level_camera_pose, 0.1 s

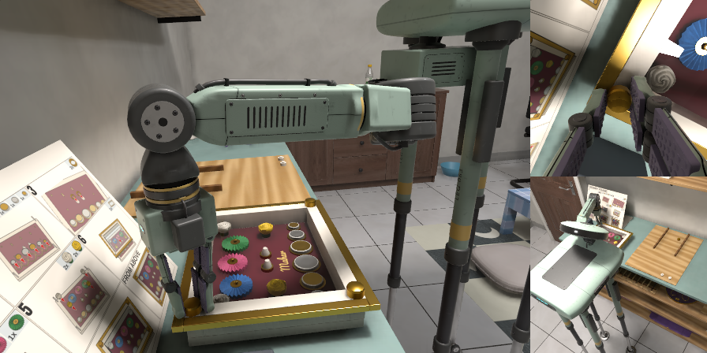R -118 308 374, 0 100 0, 84 0 55, 23. Base. Camera 383, -2 35 94, 100 5 0
R470577344500600500584500555023 B500500500

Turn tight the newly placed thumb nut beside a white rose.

R471577344500600500599500512000
